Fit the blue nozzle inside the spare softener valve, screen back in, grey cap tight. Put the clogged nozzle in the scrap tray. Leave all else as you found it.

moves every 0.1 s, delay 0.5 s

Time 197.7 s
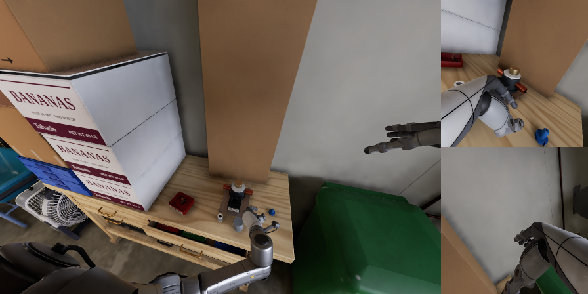C539 R601557330461560570586496551104t509490633i525612635m507613635r489613631e648578233 L551684350557562555569501428013t515470634i517429636m507453580r489457571e460649271

hold
hold
hold
hold
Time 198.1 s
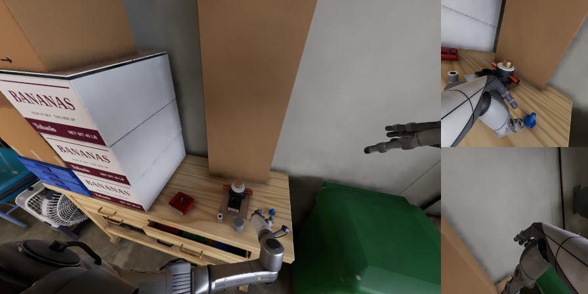C539 R600557330461560570586496551104t509490633i525612635m507613635r489613631e648578233 L556686349558562554568500427013t515470634i517429636m507453580r489457571e463647276

L498500499
hold
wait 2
L504501504e506496512
L510503510e511492522
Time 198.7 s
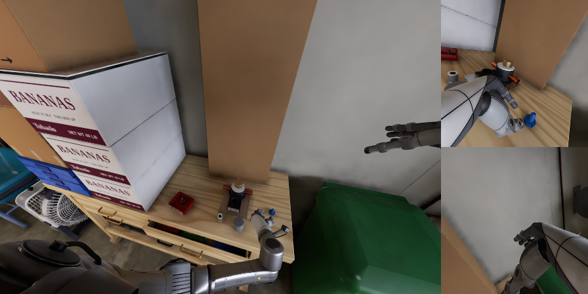C539 R601557330461560570586496551104t509490633i525612635m507613635r489613631e648578233 L556686349558562553568500427013t515470634i517429636m507453580r489457571e463648276

L515504515e517487529
L518505517t501498500i500503500e521484530
L516504515t501494500i500506500e520485526
L511503511i500506500e516488519
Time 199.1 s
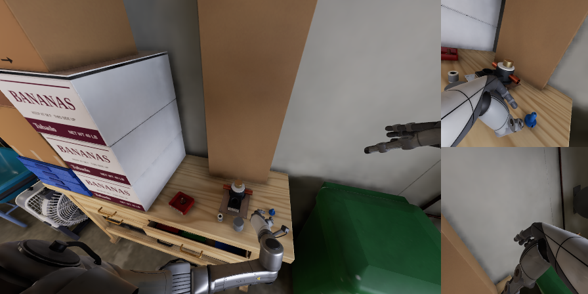C539 R601557330461560570586496551104t509490633i525612635m507613635r489613631e648578233 L557687349558562553568500427013t515470634i517429636m507453580r489457571e464647278

L505501505t501495500i501507500e509492511
Lt501496500i501507500
Lt501496500
Lt501490497i502511496m500500499r500500499
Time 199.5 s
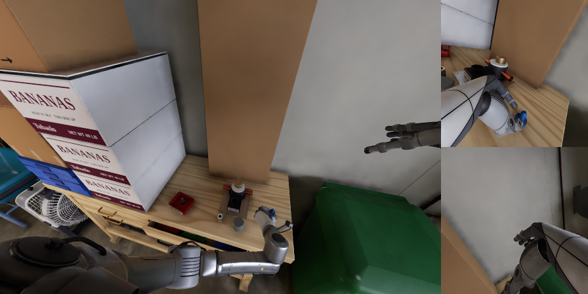C539 R601557330461560570586496551104t509490633i525612635m507613635r489613631e648578232 L564689356558561554568500427009t515468634i517432636m507453580r489457571e471641289

L499499500t502480492i503520491m500500497r500500497
Lt503471488i505528486m500500496
Lt503472488i505527487r500500497
Lt503472488i505527487m500500497r500500497
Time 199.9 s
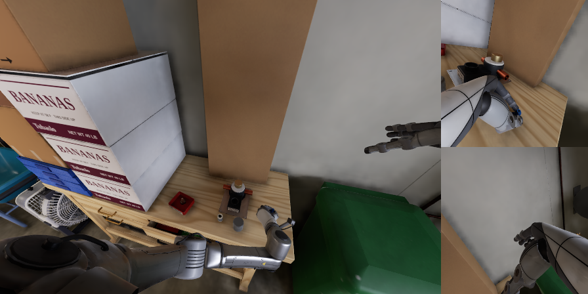C539 R600557330461560570586496551104t509490633i525612635m507613635r489613631e648578233 L565690357558562554568500427003t516464635i517437637m507453580r489457571e473640292

Lt503472488m500500497r500500497
Lt503472489m500500497r500499497
L499495500t503473489m500500497r500499497
L499489500t503472489m500500497r500499497e498497507
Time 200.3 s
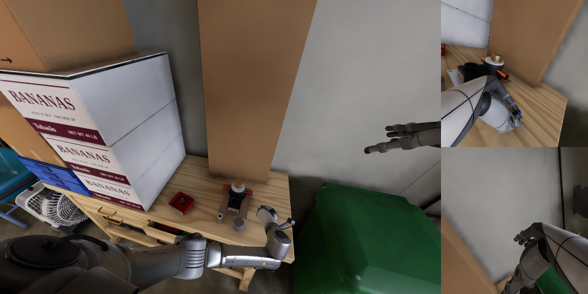C539 R601557330461560570586496551104t509490633i525612635m507613635r489613631e648578233 L565690357558562553568500427000t516463634i518439636m507453576r489457568e473640292

L494481501501502500500t503472489m500500497r500499497e487499512
L485474502500506500500t503472489m500500497e471502515
L471470506500511500500t503472489m500499498r500499499e450502519
L457470510500516499500t503472488m500499498r500499499e432501519
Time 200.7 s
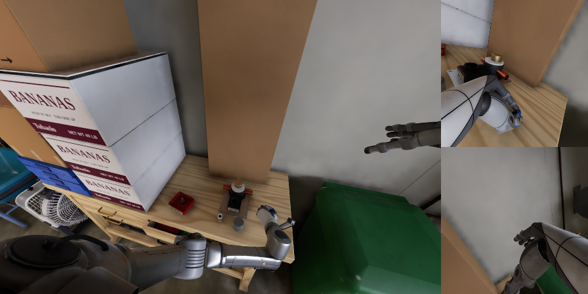C539 R601557330461560570586496551104t509490633i525612635m507613635r489613631e648578233 L566689357558562553568500427000t516463634i518439636m507453572r489456564e473640292

L448476512500521499500t503472488m500499499e419494520
L443485512501523499500t503472488e414488516
L441492513501524499500t503472489e416482510
L441496514501525499500t503472489e419472511
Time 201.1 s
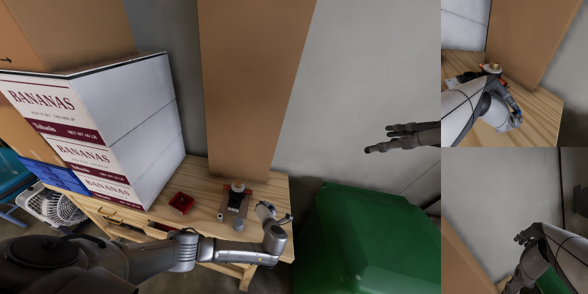C539 R600557330461560570586496551104t509490633i525612635m507613635r489613631e648578233 L559680359562562548561500421001t516463634i518439636m507453569r489455561e459640298

L445498513500523500500t504472489e430465513
L453499511500520500500t504472488e446466511
L465502507500514499500t504472488
L479505504500508499500t504472488
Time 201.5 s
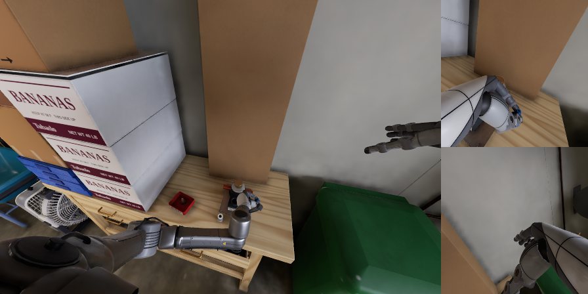C539 R601557330461560570586496551104t509490633i525612635m507613635r489613631e649578232 L538673363574562527534500406001t516462634i518439636m507452568r489454560e425636304

L490506501500504500500t504472488e495501496
L497503500t504472489e500502498
Lt504473489e501501500
Lt504472489
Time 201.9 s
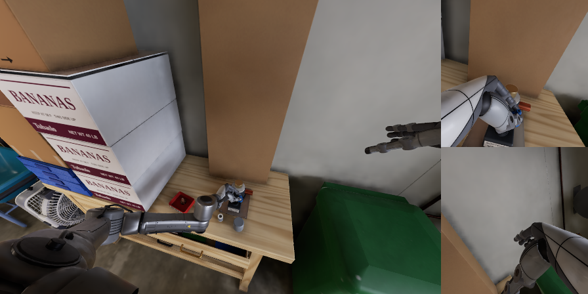C539 R601557330461560570586496551104t509490633i525612635m507613635r489613631e649578232 L519673367579562505506500400001t516462634i518439636m507452568r489454560e402624308

Lt504472488
Lt504472488
Lt504472488
L500499499
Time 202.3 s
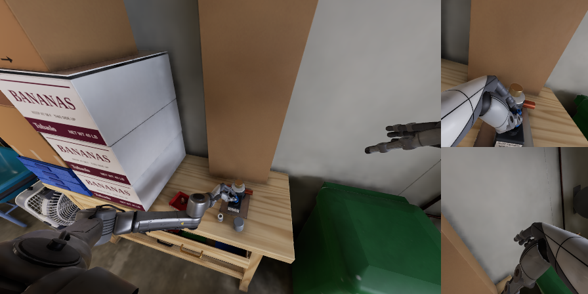C539 R601557330461560570586496551104t509490633i525612635m507613635r489613631e649578232 L517674367579562502502500400001t516462634i518439636m507452568r489454560e400623307

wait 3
L499502499497500501500
L498505499495500502500
L498507500
L498509499
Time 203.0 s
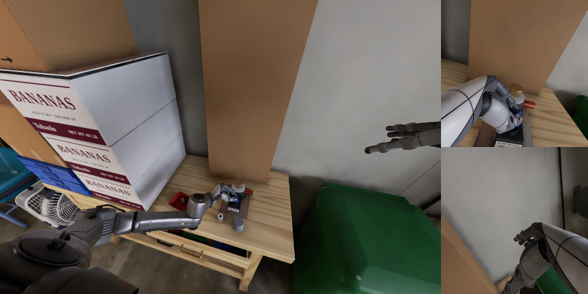C539 R601557330461560570586496551104t509490633i525612635m507613635r489613631e649578232 L517674367579562502502500400001t516462634i518439636m507452568r489454560e400623307

L498509499
L498510499
L498511499
L498511500
L497509500
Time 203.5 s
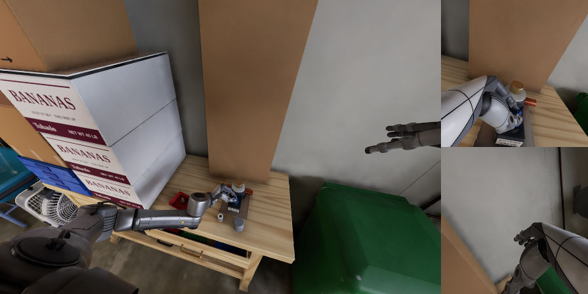C539 R601557330461560570586496551104t509490633i525612635m507613635r489613631e649578232 L516677367578563499502496400001t516462634i518439636m507452568r489454560e400623308

hold
hold
hold
L499502499
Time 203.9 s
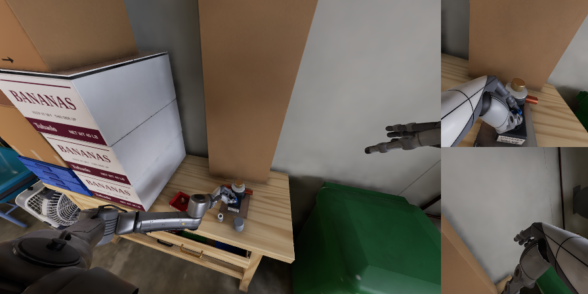C539 R601557330461560570586496551104t509490633i525612635m507613635r489613631e649578233 L516680367578563499502496400001t517462634i519439636m507452568r489454560e402625307

L500499499t504479492i503521491
L500499499499499500500t501493498i500508498
L500499500500499500500t500501500i496500500
Li493499500
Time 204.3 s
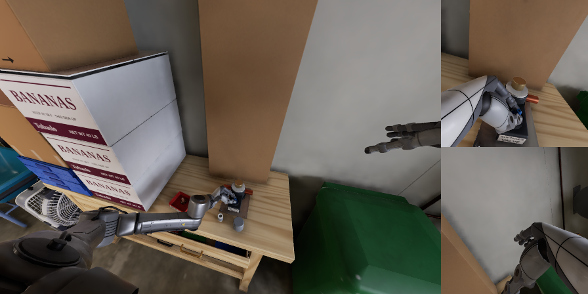C538 R601557330461560570586496551104t509490633i525612635m507613635r489613631e649578233 L516680368578563499502496400001t516462634i519439636m507452568r489454560e402625307

Lt500500499i499499499
Lt500500499i499499499
Lt499502500i499497499
L499499499t499506500i498492499m500500502r500501503
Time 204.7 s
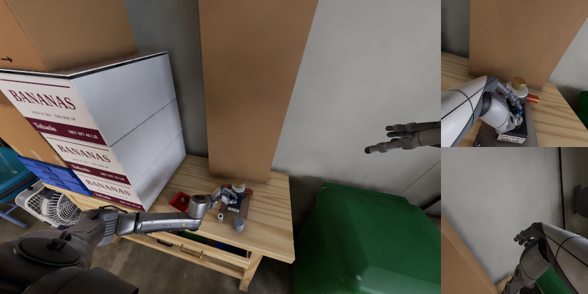C539 R601557330461560570586496551104t509490633i525612635m507613635r489613631e649578232 L517680367578563499503495400002t516463634i522438636m507452568r489454560e402625307

Lt498510500i498490500m500500505r500502506
Lt499507500m500503506r500503507
Lt500502500m500501507r500501506
L499495499m500499504r500500505
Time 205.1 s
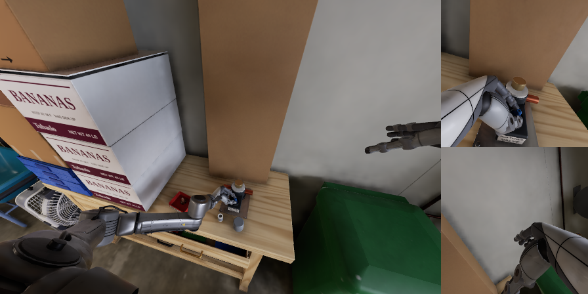C539 R601557330461560570586496551104t509490633i525612635m507613635r489613631e649578232 L516680367578563500503496400006t516466634i518436635m507452568r489454560e402625307

L497489499m500499505
L493483499t500503500i500496500m500500502r500500502
L489479496500499500500t499505500i500495500m499500502e487485507
L482486491m499500502e483489498
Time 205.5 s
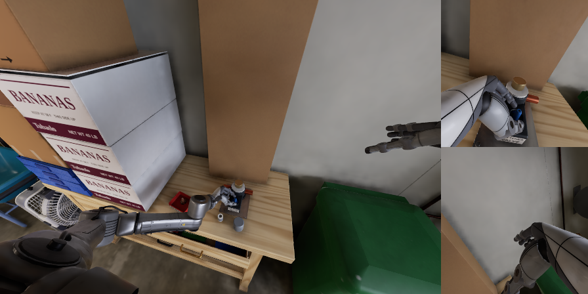C539 R601557330461560570586496551104t509490633i525612635m507613635r489613631e649578232 L516680367578563500503496400018t515474634i516426635m507454575r489457568e402625306

L474501484501498500500i500498500e480500481
L465515476502496500500m500500501
L458521471502495500500e478519443
L456524470502496500500
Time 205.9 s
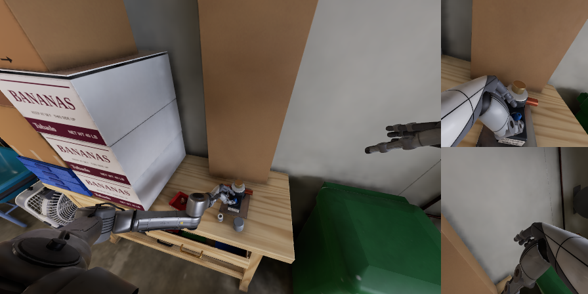C539 R601557330461560570586496551104t509490633i525612635m507613635r489613631e649578232 L514674366577563501504496400022t514475634i516423635m507453579r489456571e397620308

L458523471502496500500
L466520476501496500500e492514444
L477514484e499513457
L487508492501498500500e501508476
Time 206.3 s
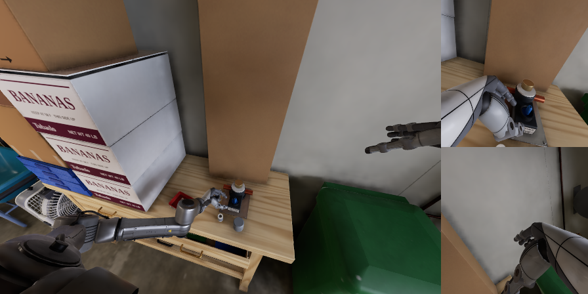C539 R601557330461560570586496551104t509490633i525612635m507613635r489613631e649578232 L500678358577564506509498400025t514478634i517421636m506453580r489456571e388623293

L495503496e501503491
Le501501498
hold
hold
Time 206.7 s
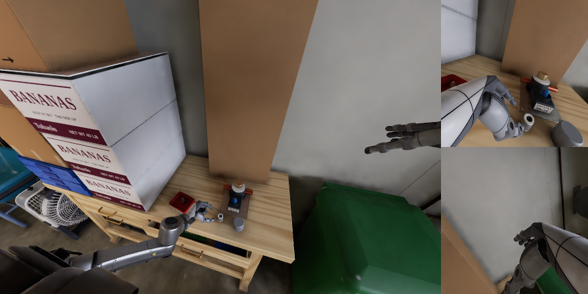C539 R601557330461560570586496551104t509490633i525612635m507613635r489613631e649578233 L486686349576564510514499401025t514478634i517421636m506453580r489456571e383629271

L506501500
L514504502
L521506503
L524507503t500499501i499502500
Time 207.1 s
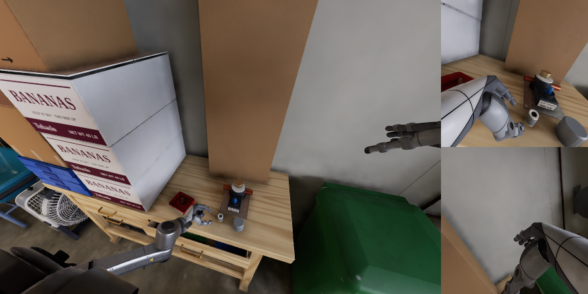C539 R601557330461560570586496551104t509490633i525612635m507613635r489613631e649578232 L485687348576564511515500401025t514478634i517421636m506453580r489456571e383629268

L522507502t501496501i500505500
L517504502500500499500t501495500i500505500
L508502500t501494500i500506500
Lt501495500i500505500
Lt501496500i500506500
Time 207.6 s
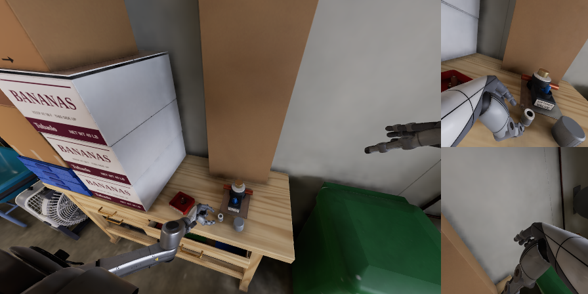C539 R601557330461560570586496551104t509490633i525612635m507613635r489613631e649578233 L491689349576564511515500401025t514478634i517421636m506453580r489456571e390634271

Lt501495500i500506500
Li500506500
Lt500497499i500504499
Lt501493498i501508497m500500497r500500498
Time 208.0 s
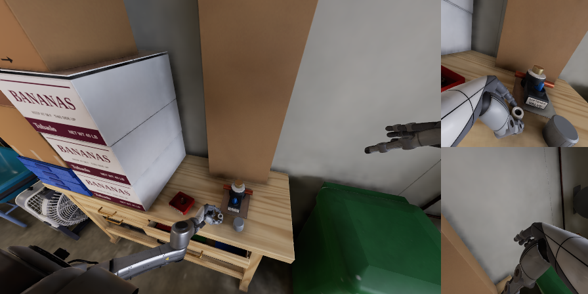C539 R601557330461560570586496551104t509490633i525612635m507613635r489613631e649578232 L497691350577563511515500401016t515472634i517427636m507453580r489456571e393636271

Lt501488496i502511496r500500497
Lt501488497m500500496r500500497
Lt501487497i501511497m500500497r500500497
L500498500t501488497m500500497r500500497
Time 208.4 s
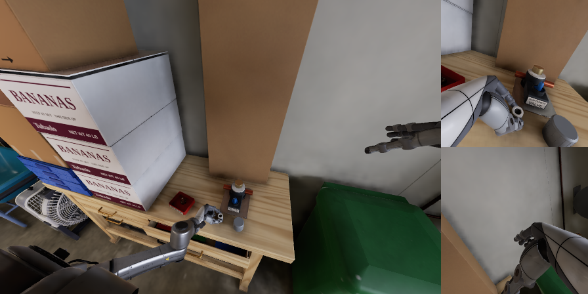C539 R601557330461560570586496551104t509490633i525612635m507613635r489613631e649578232 L497691350577563511515500401012t515470635i516431636m507453580r489456571e394636272

L500493500t501488497m500500497r500500497
L500486500t501488497m500500497r500499497e491490515
L503474503t501488497m500500497r500499497e488485524
L507463506500499500500t501488497m500500497r500499497
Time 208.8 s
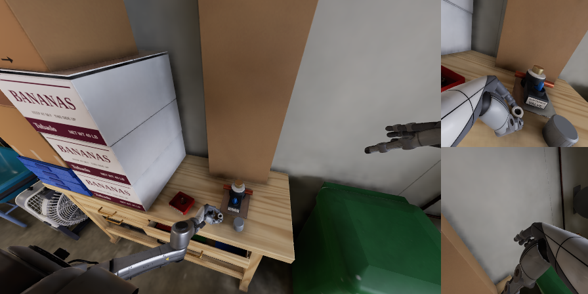C539 R601557330461560570586496551104t509490633i525612635m507613635r489613631e649578232 L497691350577563511515500401011t515469634i517432635m507453576r489456568e394636272

L513458511500498500500t501488497m500500497r500499497
L518459515500497500500t501488497m500500497
L525472520500496500500t501488497m500499498r500499499e518498534
L530485524500495500500t501488497m500499498
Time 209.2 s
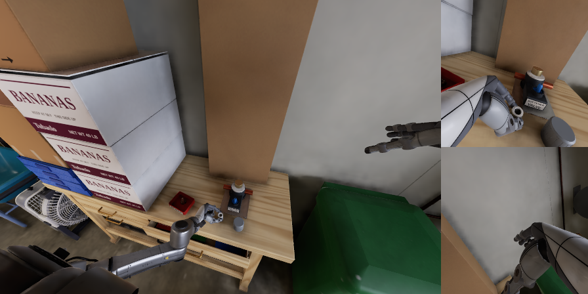C539 R601557330461560570586496551104t509490633i525612635m507613635r489613631e649578233 L498687350577563512515500401011t515469634i516432635m507452573r489456564e390633277

L529494525500495500500t501488497
L524498521500496500500t501488497
L515503512t500488497
L507506505500499500500t500488497
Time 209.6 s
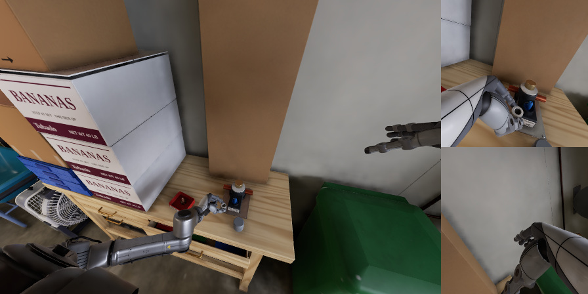C539 R601557330461560570586496551104t509490633i525612635m507613635r489613631e649578232 L504670356576563514518500402011t515469634i516432635m507452569r489454561e393629290

L501504501500499500500t500488497
Lt500488497
Lt500488497
Lt500488497
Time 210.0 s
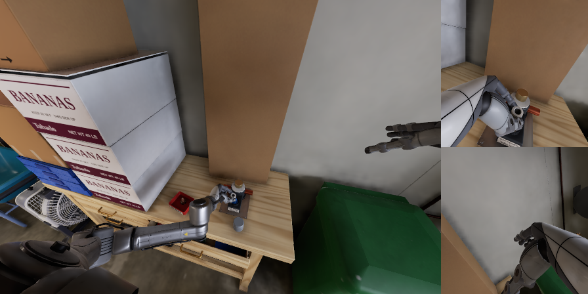C539 R601557330461560570586496551104t509490633i525612635m507613635r489613631e649578232 L515668366575563519524500403011t515469634i516432635m507451567r489454560e404633296

L500500500t500488497i502512497
L500504500501500500500t500488497e502500501
L499509499t500488497e503503498
L499513499501500500500t500488497e505505494
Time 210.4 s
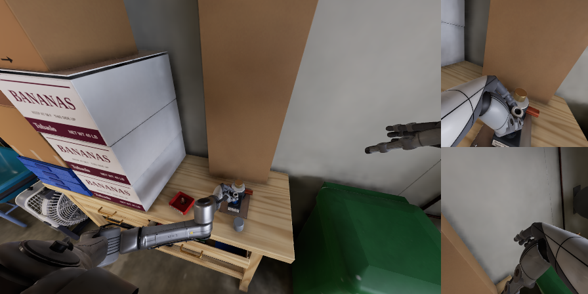C539 R601557330461560570586496551104t509490633i525612635m507613635r489613631e649578232 L517670367575563519525499403011t515469634i516432635m507451567r489454560e406634296

L499515499t500488497e506505494
L499513499t500488497e505504495
L499510499t500488497e504504497
L499505499t500488497e502502499
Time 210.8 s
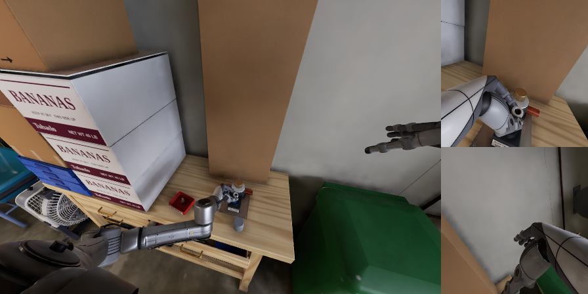C539 R601557330461560570586496551104t509490633i525612635m507613635r489613631e649578232 L517672367575563520525500403011t515469634i517432636m507451567r489454560e406634295

Lt500488497
Lt500488497
Lt500488497
Lt500491498i501509498
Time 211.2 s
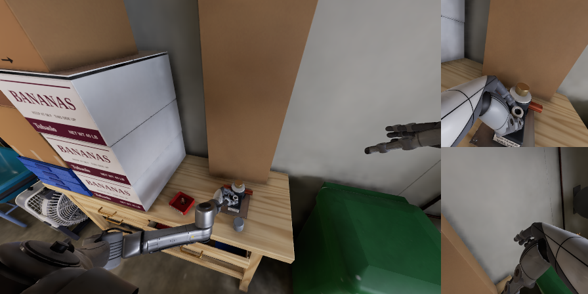C539 R601557330461560570586496551104t509490633i525612635m507613635r489613631e649578232 L517678367575563520525501403011t515469634i517432636m507451567r489454560e408637293

Lt500497499i500503499
L499500500500499500500t500501500i500499500
hold
Li500499500
Lt500501500i500499500
Lt500503500i500497500
Lt499507500i500493500m500501503r500501503
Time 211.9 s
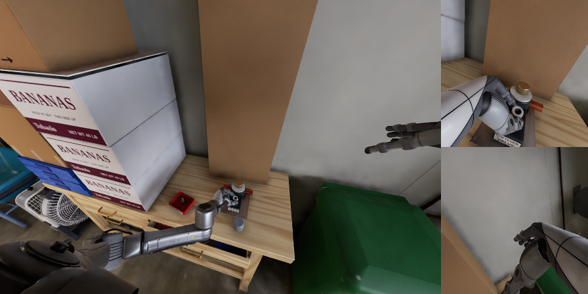C539 R601557330461560570586496551104t509490633i525612635m507613635r489613631e649578232 L517678367575563521526501403013t515470634i517431636m507451567r489454560e408637293

Lt499508500i500492500m500502507r500501506
Lt499504500m500502508r500501506
Lm500500507r500501506
L499498499t500499500m500499505r500501505
L498495499t500502500i500497500m500499504
L497489498t499506500i499493500
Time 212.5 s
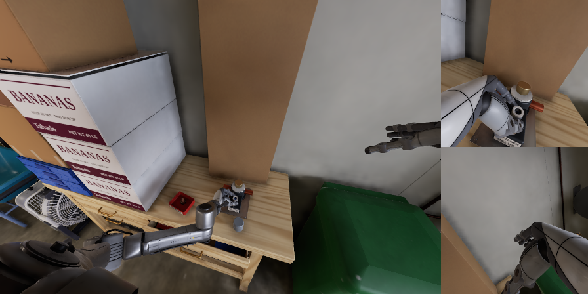C539 R601557330461560570586496551104t509490633i525612635m507613635r489613631e649578232 L517678367575563521526501404021t514476634i517425636m507452569r489455562e409637292

L495480496t499509500i500491500
L494473493e488491507
L496473486e489492504
L498477481e492496499
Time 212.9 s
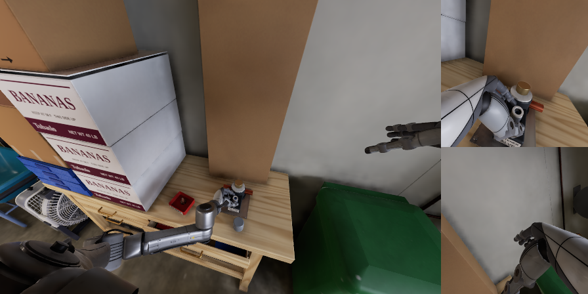C539 R601557330461560570586496551104t509490633i525612635m507613635r489613631e649578232 L517678367575563521526501403025t514478634i517421636m507453578r489456570e408637293

L500485482e496500497
L501491487e499501498
L500495494e500500499
L500498498
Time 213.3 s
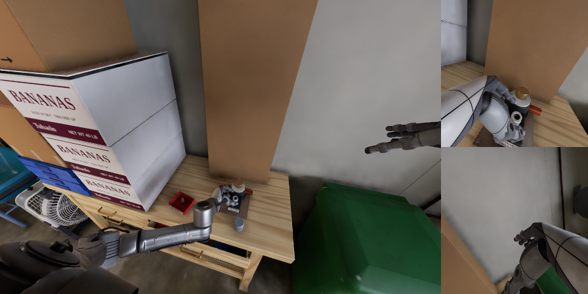C539 R601557330461560570586496551104t509490633i525612635m507613635r489613631e649578232 L515669365575563521526501404038t512486634i517412636m507453580r489456571e404634294

hold
hold
hold
Lt500503500i500496500m500500504
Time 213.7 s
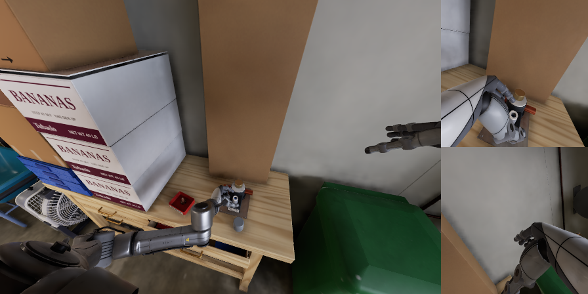C539 R601557330461560570586496551104t509490633i525612635m507613635r489613631e649578232 L515663359575563521526501404039t512487634i517411636m507453580r489456571e402634293

L499499499t498509501i503488501m499495524
Lt497517500i506482500m498471547
Lt497518499i506483499m497444546
Lt498513498i506489498m500449526
Lm503465506
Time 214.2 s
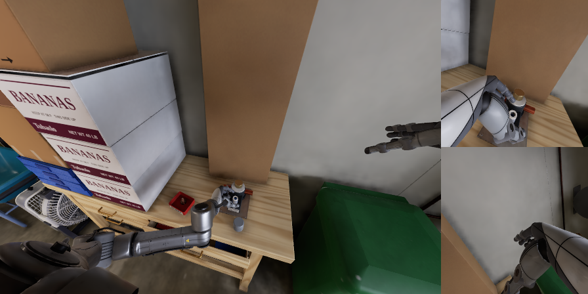C539 R601557330461560570586496551104t509490633i525612635m507613635r489613631e649578232 L515664358575563521526501404039t512487634i517411636m507453580r489456571e402634293

Lm503485500
hold
hold
L500499499501500501500m500499500
